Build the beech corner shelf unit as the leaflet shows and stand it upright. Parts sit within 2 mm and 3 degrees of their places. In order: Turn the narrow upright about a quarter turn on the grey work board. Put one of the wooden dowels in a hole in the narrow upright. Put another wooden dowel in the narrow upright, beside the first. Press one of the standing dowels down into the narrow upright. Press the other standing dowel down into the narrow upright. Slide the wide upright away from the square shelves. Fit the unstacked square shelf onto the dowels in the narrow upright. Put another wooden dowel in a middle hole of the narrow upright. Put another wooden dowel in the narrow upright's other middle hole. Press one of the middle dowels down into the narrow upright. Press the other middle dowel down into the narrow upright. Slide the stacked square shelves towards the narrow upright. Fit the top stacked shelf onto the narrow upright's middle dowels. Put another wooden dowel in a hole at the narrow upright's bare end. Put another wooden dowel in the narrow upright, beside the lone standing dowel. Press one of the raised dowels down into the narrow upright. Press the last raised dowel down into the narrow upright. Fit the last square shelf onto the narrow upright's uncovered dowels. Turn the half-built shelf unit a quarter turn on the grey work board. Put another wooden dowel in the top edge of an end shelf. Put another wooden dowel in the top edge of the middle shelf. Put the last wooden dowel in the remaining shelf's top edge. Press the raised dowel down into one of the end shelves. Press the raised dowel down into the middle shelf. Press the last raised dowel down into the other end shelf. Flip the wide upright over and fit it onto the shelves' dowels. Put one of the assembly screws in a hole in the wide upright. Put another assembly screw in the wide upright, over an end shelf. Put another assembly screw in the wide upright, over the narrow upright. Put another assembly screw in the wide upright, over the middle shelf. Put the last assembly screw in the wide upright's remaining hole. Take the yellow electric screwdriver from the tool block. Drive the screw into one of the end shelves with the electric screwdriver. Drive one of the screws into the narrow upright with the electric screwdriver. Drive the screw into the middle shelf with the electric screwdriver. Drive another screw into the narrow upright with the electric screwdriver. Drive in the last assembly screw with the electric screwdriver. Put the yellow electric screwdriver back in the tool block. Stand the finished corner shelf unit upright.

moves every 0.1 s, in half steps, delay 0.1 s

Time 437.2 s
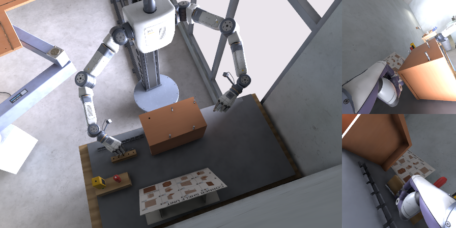C564 R429843350542583464575446462000t521544580i517548625m506543574r490540566l478539560e368800450 L564797399457583464553555565000t521456580i518452625m506456574r490460566l477462559e584748505

R507502516
R507500516
R507500516
R505500514
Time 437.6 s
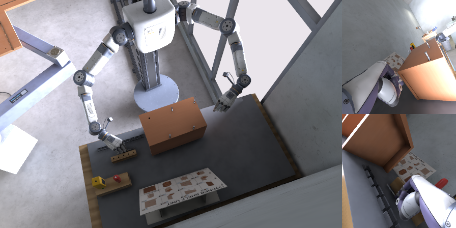C564 R430843353542583464575446462000t521544580i517548625m506543574r490540566l478539560e365799452 L564797399457583464553555565000t521456580i518452625m506456574r490460566l477462559e584748505

R507500516
R507500513
R506498509
hold
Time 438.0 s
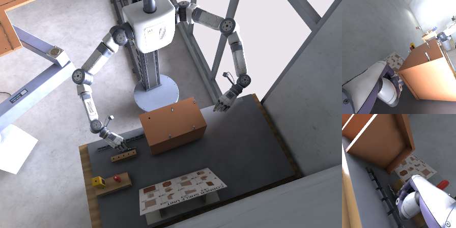C564 R432843356542583464575446462000t521544580i517548625m506543574r490540566l478539560e364799454 L564797399457583464553555565000t521456580i518452625m506456574r490460566l478462559e584748505

R500500500
hold
hold
R496500496
R494500491
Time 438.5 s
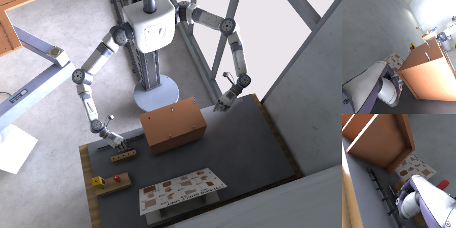C564 R431843355542583464575446462000t521544580i517548625m506543574r490540566l478539560e364799454 L564797399457583464553555565000t521456580i518452625m506456574r490460566l477462559e584748505

R499500490
R506502494
R510500502
R511500509
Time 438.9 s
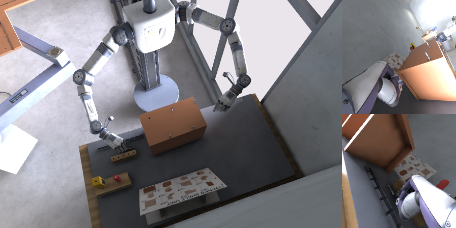C564 R432843354542583464575446462000t521544580i517548625m506543574r490540566l478539560e365799453 L564797399457583464553555565000t521456580i518452625m506456574r490460566l478462559e584748505

R510500513
R511500514
R510500513
R510500513
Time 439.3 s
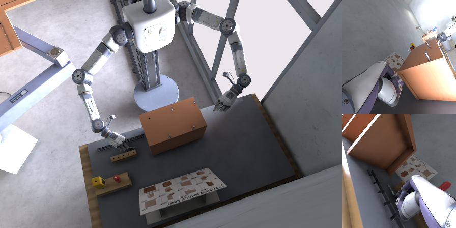C564 R434843357542583464575446462000t521544580i517548625m506543574r490540566l478539560e363799454 L564797399457583464553555565000t521456580i518452625m506456574r490460566l478462559e584748505

R511500511
R511500511
R513502513
R513500510
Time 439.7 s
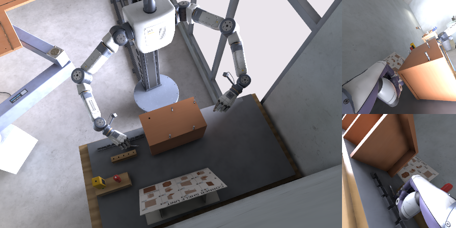C564 R436843360542583464575446462000t521544580i517548625m506543574r490540566l478539560e362798455 L564797399457583464553555565000t521456580i518452625m506456574r490460566l478462559e584748505

R513500510
R513500510
R513500510
R513500510
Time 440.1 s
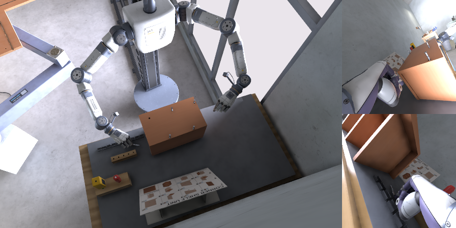C564 R439843362542583464575446462000t521544580i517548625m506543574r490540566l478539560e362798456 L564797399457583464553555565000t521456580i518452625m506456574r490460566l478462559e584748505

hold
hold
hold
hold
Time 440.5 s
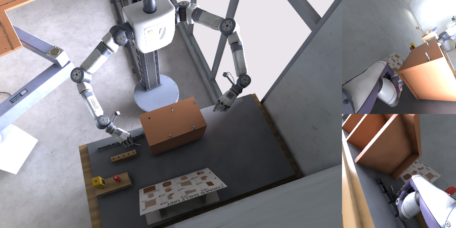C564 R440843363542583464575446462000t521544580i517548625m506543574r490540566l478539560e361798456 L564797399457583464553555565000t521456580i518452625m506456574r490460566l478462559e584748505

R503500503
R504500507
R510500507
R514500503
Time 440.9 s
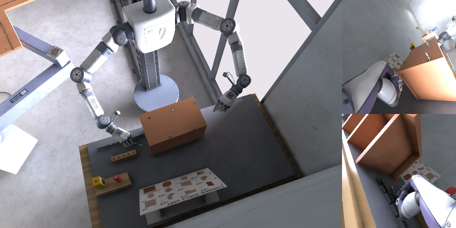C564 R441843364542583464575446462000t521544580i517548625m506543574r490540566l478539560e361798456 L564797399457583464553555565000t521456580i518452625m506456574r490460566l477462559e584748505

R518500502
R517500500
R517500500
R516500499
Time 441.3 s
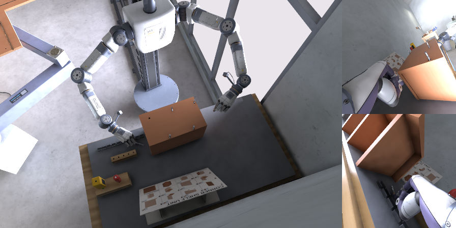C564 R444843364542583464575446462000t521544580i517548625m506543574r490540566l478539560e362798455 L564797399457583464553555565000t521456580i518452625m506456574r490460566l478462559e584748505

R516500499
R514496500
R501486501e493480496
R484470501e484472501
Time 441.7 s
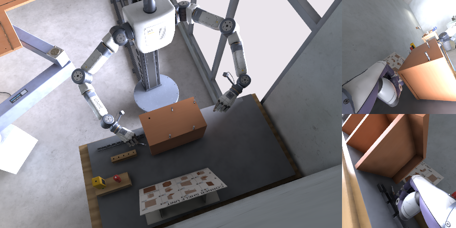C564 R447842364542583464575446462000t521544580i517548625m506543574r490540566l478539560e363797454 L564797399457583464553555565000t521456580i518452625m506456574r490460566l478462559e584748505

R475454500e479464504
R476448498
R483464497
hold
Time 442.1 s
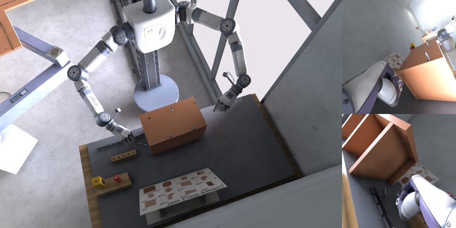C564 R442833364542583464575446462000t521544580i517548625m506543574r490540566l478539560e359790454 L564797399457583464553555565000t521456580i518452625m506456574r490460566l478462559e584748505

hold
hold
R500500500
R501498501497494503500
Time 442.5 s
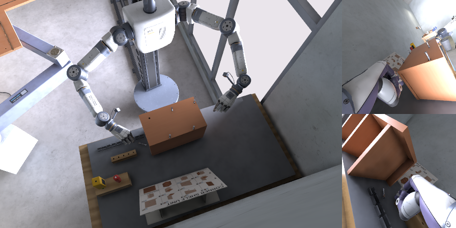C564 R442833363542583464575446462000t521544580i517548625m506543574r490540566l478539560e359790454 L564797399457583464553555565000t521456580i518452625m506456574r490460566l478462559e584748505

R504496501489480508500
R507496502481462515500
R510494502476448521500
R510492502471440522500
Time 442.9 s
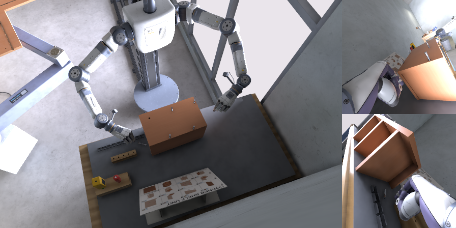C564 R443832364543583464586450488000t521544580i517548625m506543574r490540566l478539560e363794452 L564797399457583464553555565000t521456580i518452625m506456574r490460566l478462559e584748505

R511490503470434524500e549508456
R513490504471434525500
R511490503471436525500
R511492503471436525500
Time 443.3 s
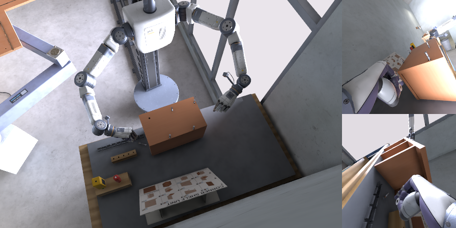C564 R446830365545583466587468538000t521544580i517548625m506543574r490540566l478539560e373795443 L564797399457583464553555565000t521456580i518452625m506456574r490460566l477462559e584748505

R510490504471436525500
R510490504474442522500
R510492504480452519500
R506496503487468513500
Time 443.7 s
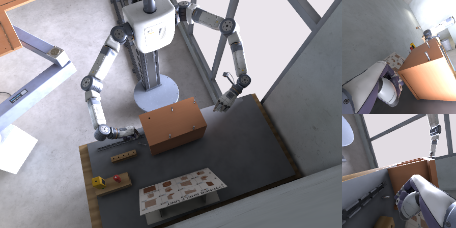C564 R448829366546583469566491575000t521544580i517548625m506543574r490540566l478539560e385792435 L564797399457583464553555565000t521456580i518452625m506456574r490460566l477462559e584748505

hold
hold
hold
hold
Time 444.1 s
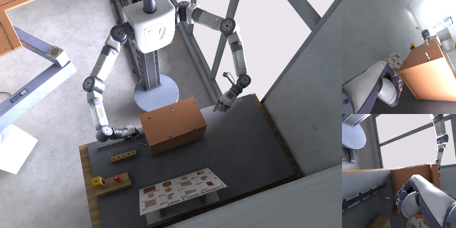C564 R448828366546584470562495579000t521544580i517548625m506543574r490540566l478539560e386791434 L564797399457583464553555565000t521456580i518452625m506456574r490460566l477462559e584748505

Rt500500502i500503501
Rt499498518i498517504
Rt496481538i497533504
Rt495458541i498544501l501500500
Rt495447526i500540497
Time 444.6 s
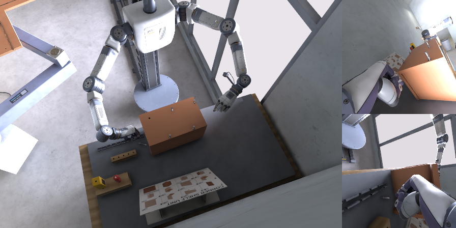C564 R448828366546584470562494578004t519537607i515570629m506543574r490540566l478539560e386791434 L564797399457583464553555565000t521456580i518452625m506456574r490460566l477462559e584748505

Rt497459507i501525496
Rt499481498i500514496
Rt500493498i500507498
hold
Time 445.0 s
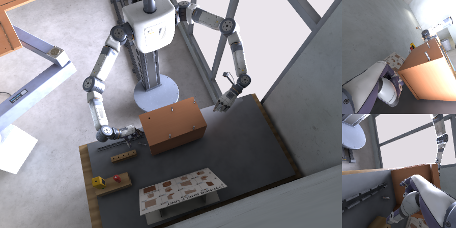C564 R448828366546584470562494578067t515490624i515601625m506543574r490540566l478539560e386791434 L564797399457583464553555565000t521456580i518452625m506456574r490460566l478462559e584748505

hold
Rt500514501i500489501
Rt500517500i500488501
Rt500515499i500488500
